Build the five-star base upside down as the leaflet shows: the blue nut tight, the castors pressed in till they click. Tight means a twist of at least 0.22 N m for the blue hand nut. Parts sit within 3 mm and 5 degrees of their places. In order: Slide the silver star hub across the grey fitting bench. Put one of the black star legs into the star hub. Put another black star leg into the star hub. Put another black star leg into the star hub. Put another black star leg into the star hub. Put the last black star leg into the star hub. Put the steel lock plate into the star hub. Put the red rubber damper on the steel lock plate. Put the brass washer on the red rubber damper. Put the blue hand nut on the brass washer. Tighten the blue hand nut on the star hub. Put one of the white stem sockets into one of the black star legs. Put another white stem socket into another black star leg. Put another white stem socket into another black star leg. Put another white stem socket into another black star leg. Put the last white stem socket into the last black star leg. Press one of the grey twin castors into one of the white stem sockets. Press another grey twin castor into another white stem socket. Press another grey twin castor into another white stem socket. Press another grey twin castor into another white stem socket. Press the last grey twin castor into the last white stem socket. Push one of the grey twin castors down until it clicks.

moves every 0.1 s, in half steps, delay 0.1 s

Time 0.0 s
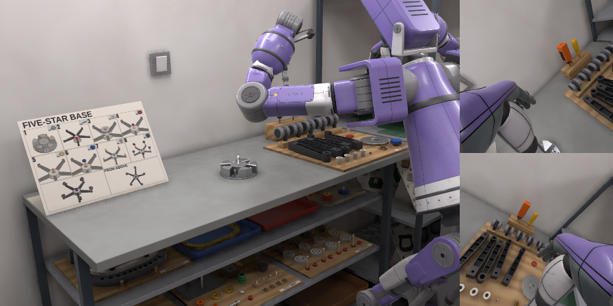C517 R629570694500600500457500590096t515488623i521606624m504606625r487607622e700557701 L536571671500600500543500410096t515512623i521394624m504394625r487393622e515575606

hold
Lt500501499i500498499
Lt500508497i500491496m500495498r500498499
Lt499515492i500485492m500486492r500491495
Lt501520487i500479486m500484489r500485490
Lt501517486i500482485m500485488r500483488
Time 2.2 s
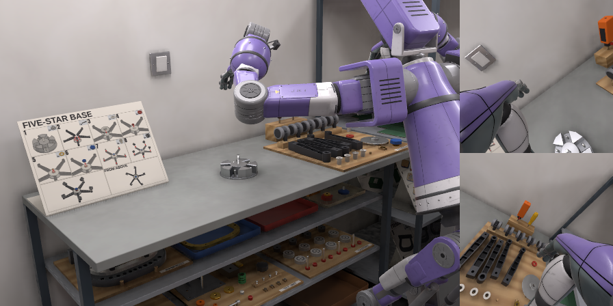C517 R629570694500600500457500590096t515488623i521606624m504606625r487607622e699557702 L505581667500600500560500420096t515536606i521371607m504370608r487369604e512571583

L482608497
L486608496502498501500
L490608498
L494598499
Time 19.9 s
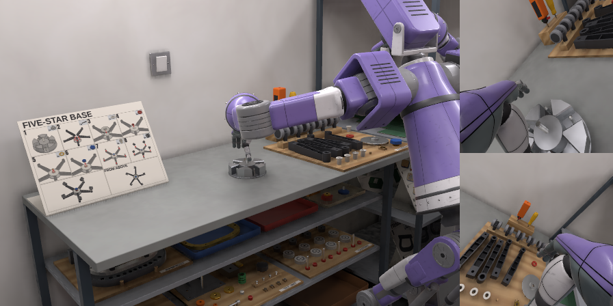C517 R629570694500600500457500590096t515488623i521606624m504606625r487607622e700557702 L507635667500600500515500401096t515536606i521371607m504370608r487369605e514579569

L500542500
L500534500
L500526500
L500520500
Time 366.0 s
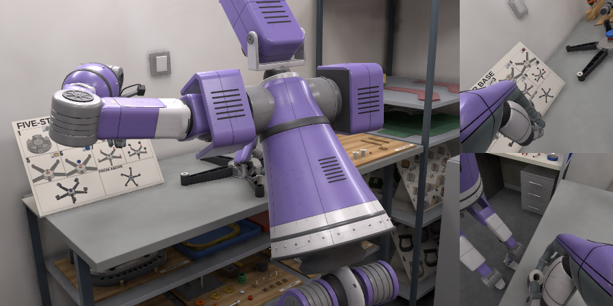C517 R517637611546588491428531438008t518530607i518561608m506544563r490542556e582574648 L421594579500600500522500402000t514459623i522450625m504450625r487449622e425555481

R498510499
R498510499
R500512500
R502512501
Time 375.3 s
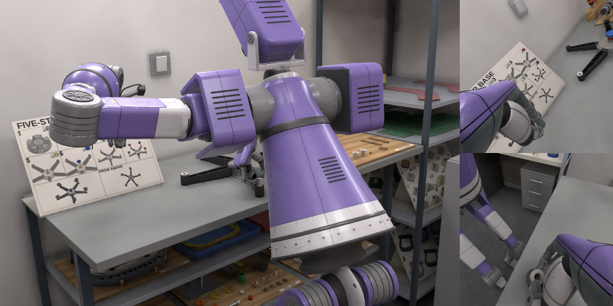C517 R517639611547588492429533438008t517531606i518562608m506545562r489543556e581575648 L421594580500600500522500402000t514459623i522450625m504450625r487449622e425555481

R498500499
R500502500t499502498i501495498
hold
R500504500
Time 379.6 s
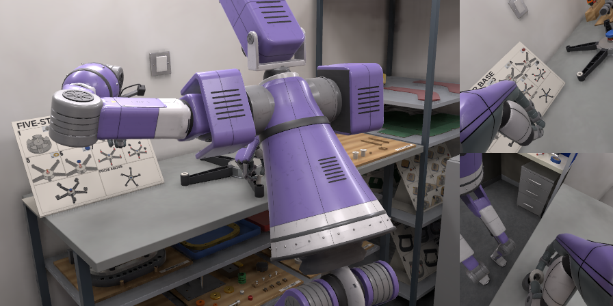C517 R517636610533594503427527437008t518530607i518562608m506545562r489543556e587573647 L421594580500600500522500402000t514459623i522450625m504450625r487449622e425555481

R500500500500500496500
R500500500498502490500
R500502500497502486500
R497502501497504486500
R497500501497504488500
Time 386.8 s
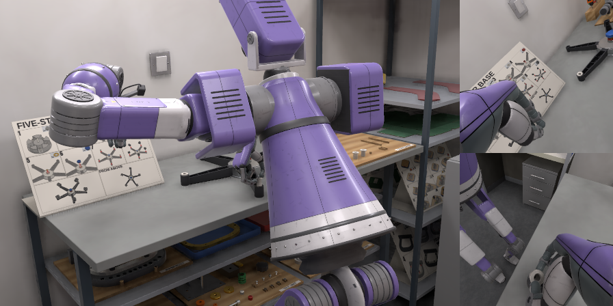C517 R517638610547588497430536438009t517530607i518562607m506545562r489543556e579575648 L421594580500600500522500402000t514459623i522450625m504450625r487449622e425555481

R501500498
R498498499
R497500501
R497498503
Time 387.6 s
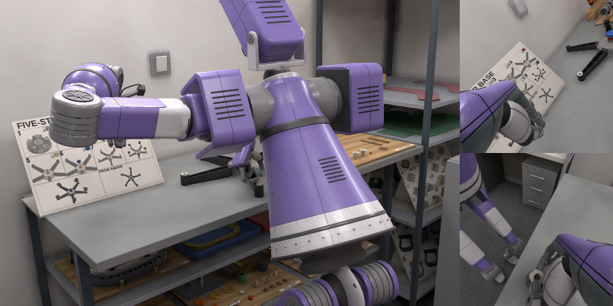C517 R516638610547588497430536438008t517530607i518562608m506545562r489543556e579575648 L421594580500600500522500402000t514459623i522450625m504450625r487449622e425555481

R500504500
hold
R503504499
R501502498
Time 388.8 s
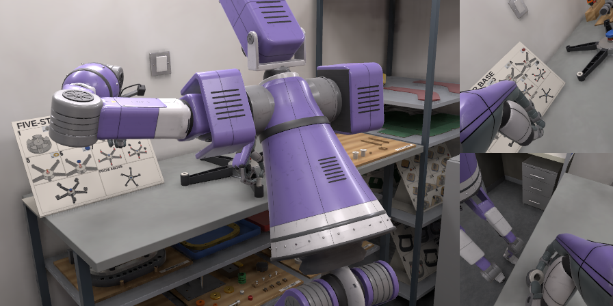C517 R517639611547588497430536438008t517530607i518562607m506545562r489543556e579575648 L421594580500600500522500402000t514459623i522450625m504450625r487449622e425555481

hold
R501504498
R500504500
hold
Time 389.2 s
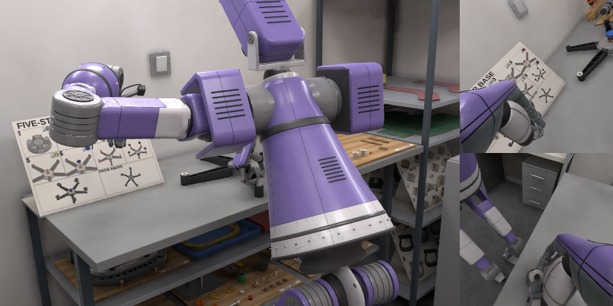C517 R517639611547588497430536438009t517530607i518561607m506545562r489543556e579575648 L421594580500600500522500402000t514459623i522450625m504450625r487449622e425555481

R500502500
hold
R503500499
R503498499
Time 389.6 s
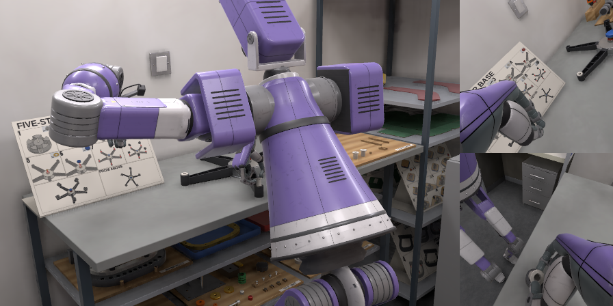C517 R516639611547588497430536438009t517530607i518561607m506545562r489543556e579575648 L421594579500600500522500402000t514459623i522450625m504450625r487449622e425555481

R500498500
R498498499
R496498498
R498500499
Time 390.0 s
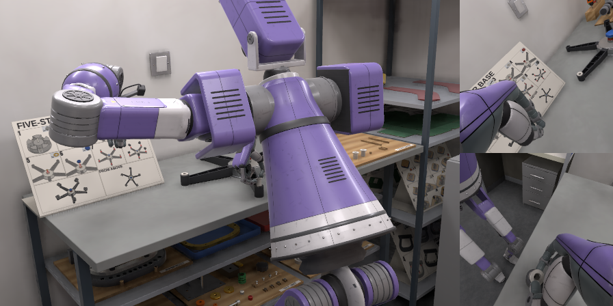C517 R517638611547588497430536438008t517530607i518562608m506545562r489543556e579575648 L421594579500600500522500402000t514459623i522450625m504450625r487449622e425555481

R500502500
R500504500
R500504500
hold
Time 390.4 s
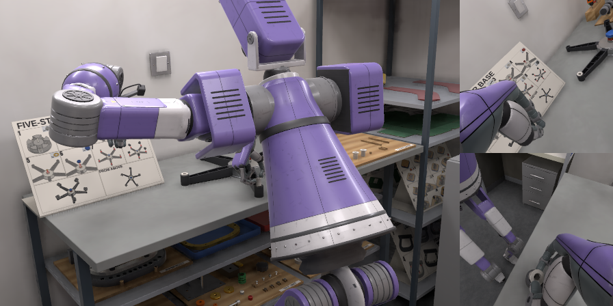C517 R516638611547588497430536438008t517530607i518562607m506545562r489543556e579575648 L421594580500600500522500402000t514459623i522450625m504450625r487449622e425555481

hold
R498502499
R499500502
hold
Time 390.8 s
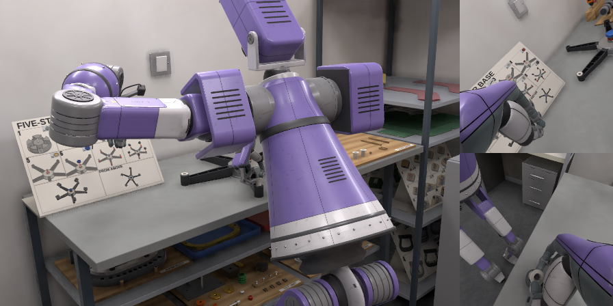C517 R516638611547588497430536438008t517530607i518562607m506545562r489543556e579575648 L421594580500600500522500402000t514459623i522450625m504450625r487449622e425555481

R501498503
R501496503
R501498503
R502502501
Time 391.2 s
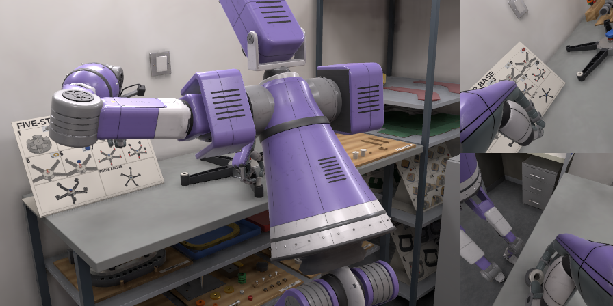C517 R516638612547588497430536438008t517530607i518562608m506545562r489543556e579575648 L421594579500600500522500402000t514459623i522450625m504450625r487449622e425555481

R500504500
R500504500
R500504500
R500504500
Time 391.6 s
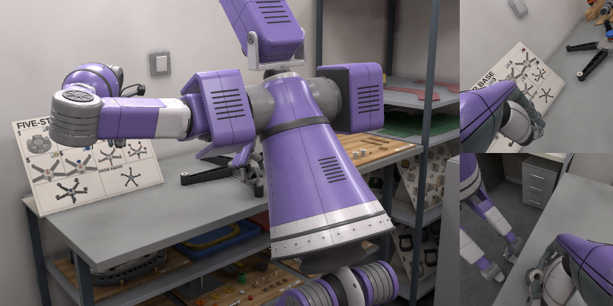C517 R516639612547588497430536438008t517530607i518562608m506545562r489543556e579575648 L421594580500600500522500402000t514459623i522450625m504450625r487449622e425555481

R500504500
R500504500
R500504500
R500504500
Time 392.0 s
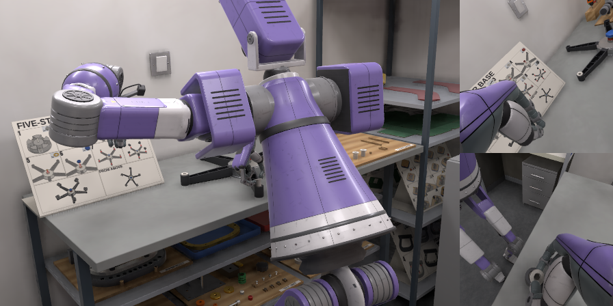C517 R516639612547588497430536438008t517530607i518562608m506545562r489543556e579575648 L421594580500600500522500402000t514459623i522450625m504450625r487449622e425555481

R500504500
R502506501
hold
hold
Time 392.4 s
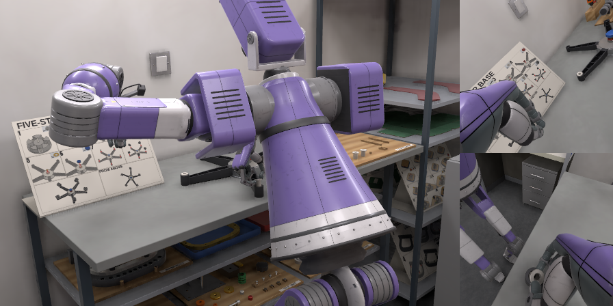C517 R516640612547588497430536438008t518530607i518562607m506545562r489543556e579576648 L421594579500600500522500402000t514459623i522450625m504450625r487449622e425555481

R500504500
hold
R500504500500498500500
R500500500500500500500
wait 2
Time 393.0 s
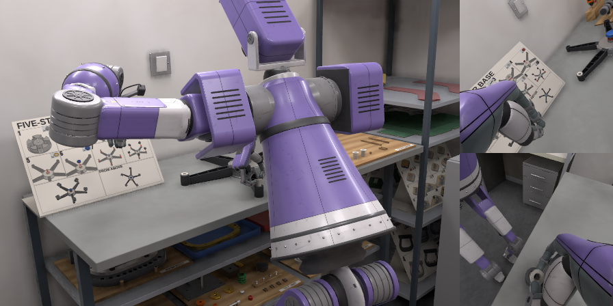C517 R516640612547588498430536438008t518530607i518562607m506545562r489543556e579576648 L421594579500600500522500402000t514459623i522450625m504450625r487449622e425555481

hold
hold
R500494500
R500486500
R500482500
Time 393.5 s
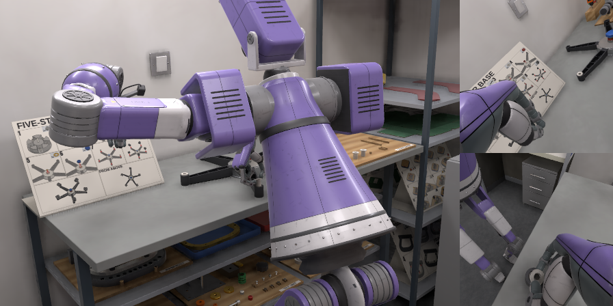C517 R516639612547588497430536438008t518530607i518562608m506545562r489543556e579575648 L421594580500600500522500402000t514459623i522450625m504450625r487449622e425555481

R500484500
hold
hold
R500500500
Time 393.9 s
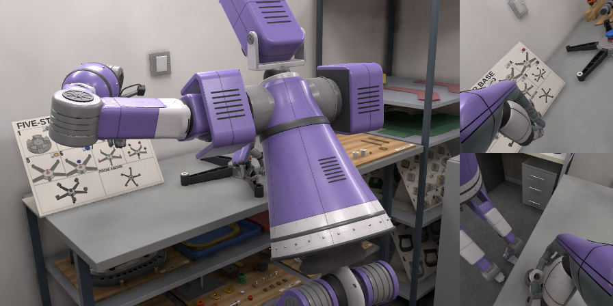C517 R516636612547588497430536438008t518530607i518562608m506545562r489543556e580574648 L421594580500600500522500402000t514459623i522450625m504450625r487449622e425555481

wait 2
R501500498501500503500
R502502496502498505500
R502502496501498507500
R502502496501498507500
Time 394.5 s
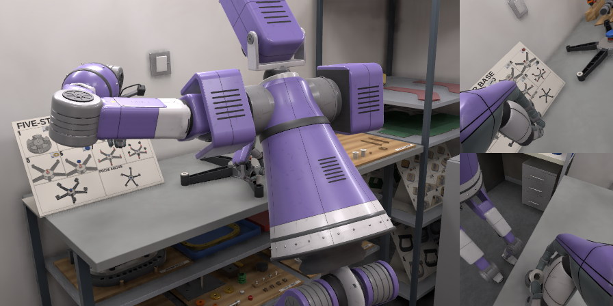C517 R516636611545589499430534438008t518530607i518562608m506545562r489543556e580574648 L421594580500600500522500402000t514459623i522450625m504450625r487449622e425555481

R502502496501498507500
R502504494501498507500
R502502496501498507500
R502502496502498505500
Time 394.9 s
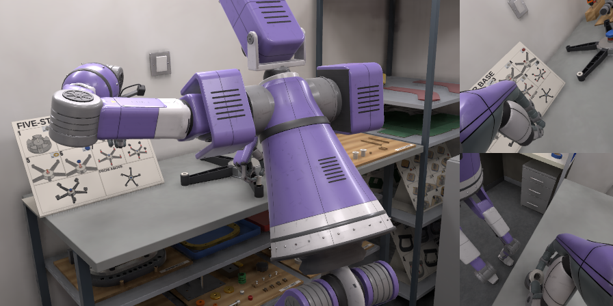C517 R517637610540592500429531437008t518530607i518562608m506545562r489543556e583575648 L421594580500600500522500402000t514459623i522450625m504450625r487449622e425555481

R501506498
R501510498
R500512500
R500512500
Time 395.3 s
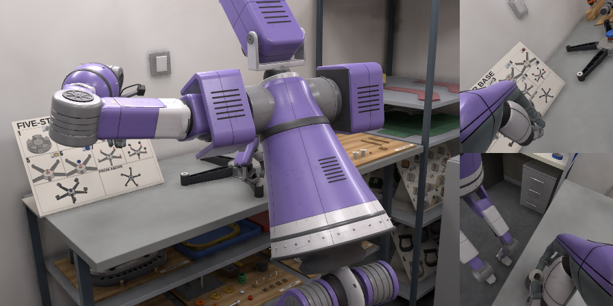C517 R517638610539592501429530437008t517530607i518562607m506545562r489543556e584575647 L421594580500600500522500402000t514459623i522450625m504450625r487449622e425555481

R500500500
R501498498
hold
hold
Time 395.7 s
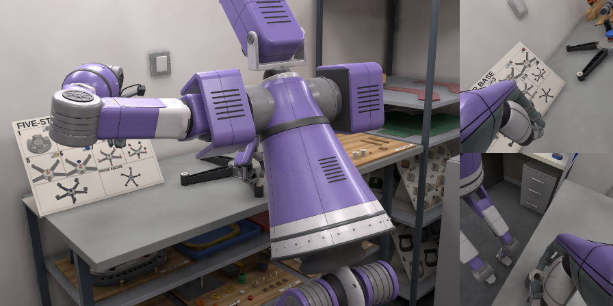C517 R517638610539592501429530437008t517530607i518562608m506545562r489543556e584575647 L421594579500600500522500402000t514459623i522450625m504450625r487449622e425555481

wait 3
R500502500
hold
R500504500
hold
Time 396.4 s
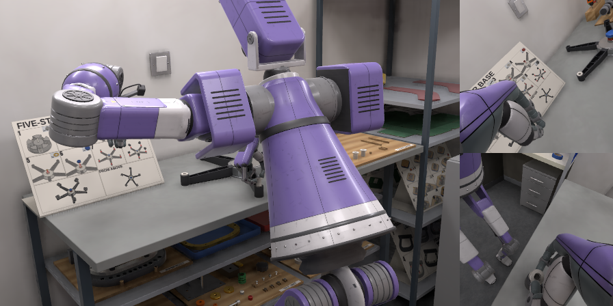C517 R517638610539592501429530437008t517530607i518562607m506545562r489543556e584575647 L421594580500600500522500402000t514459623i522450625m504450625r487449622e425555481

hold
R501500498
R503498499
R502500501
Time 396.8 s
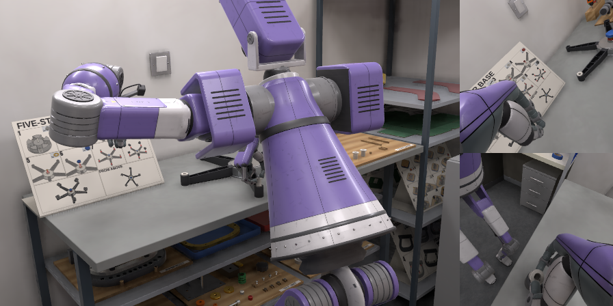C517 R517638610539592501429530437008t517530607i518562607m506545562r489543556e584575647 L421594580500600500522500402000t514459623i522450625m504450625r487449622e425555481

R498498499
hold
hold
R498502499
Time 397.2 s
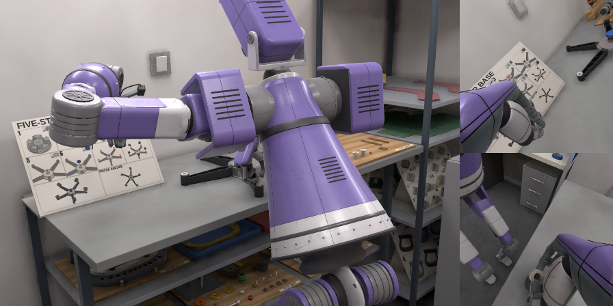C517 R517638610539592501429530437008t517530607i518562608m506545562r489543556e583575648 L421594579500600500522500402000t514459623i522450625m504450625r487449622e425555481

hold
R500504500
hold
R502504501
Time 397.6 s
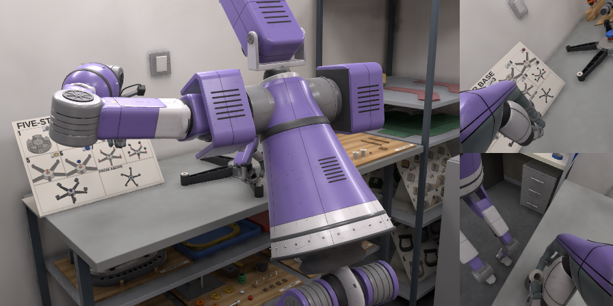C517 R516638610539592501429530437008t518530607i518562607m506545562r489543556e583575648 L421594580500600500522500402000t514459623i522450625m504450625r487449622e425555481

hold
R499500502
R498500504
R501500503
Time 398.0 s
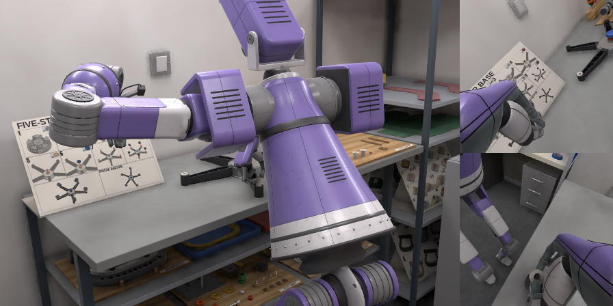C517 R516638610539592501429530437008t518530607i518562607m506545562r489543556e583576648 L421594579500600500522500402000t514459623i522450625m504450625r487449622e425555481

R504498502
hold
hold
R499502502
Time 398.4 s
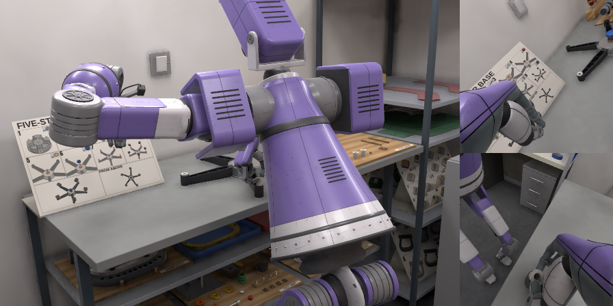C517 R517638610539592501429530437008t518530607i518562608m506545562r489543556e584575647 L421594579500600500522500402000t514459623i522450625m504450625r487449622e425555481

hold
R500504500
R500504500
R500504500
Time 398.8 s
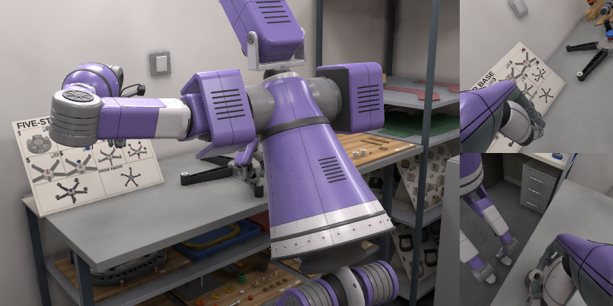C517 R517638611539592501429530437008t517530607i518562608m506545562r489543556e584576647 L421594580500600500522500402000t514459623i522450625m504450625r487449622e425555481

R501506498
R501506498
R501506498
hold
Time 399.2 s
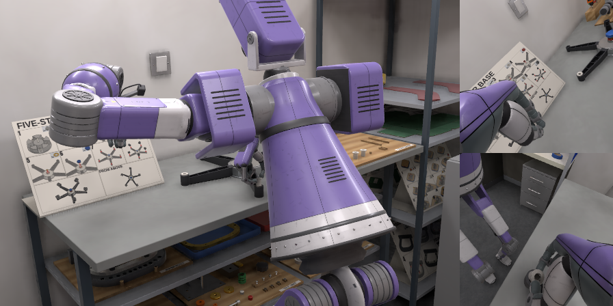C517 R517639611539592501429530437008t517530606i518562607m506545562r489543556e584576647 L421594580500600500522500402000t514459623i522450625m504450625r487449622e425555481

R502504501
Rt500503497i500496499
hold
hold
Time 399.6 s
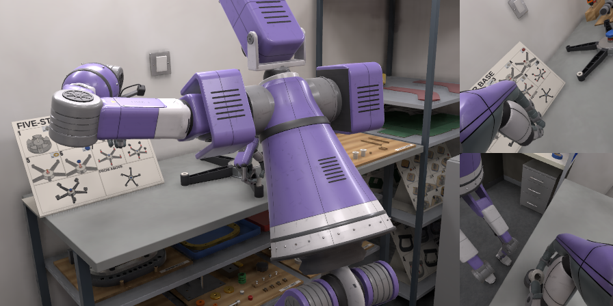C517 R517639611539592501429530437008t518530606i518562607m506545562r489543556e584576647 L421594579500600500522500402000t514459623i522450625m504450625r487449622e425555481

hold
R500500500
R502500501
R502500501
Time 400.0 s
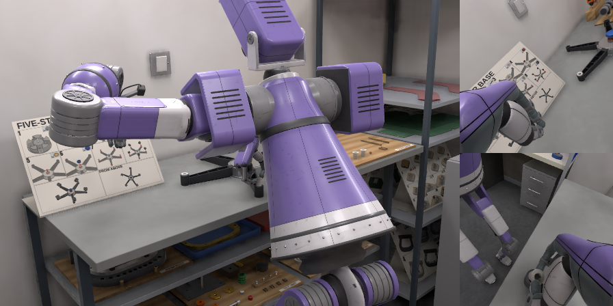C517 R517638611539592501429530437008t518530606i518562608m506545562r489543556e584576647 L421594579500600500522500402000t514459623i522450625m504450625r487449622e425555481

R503498499
hold
R501500498
R500504500
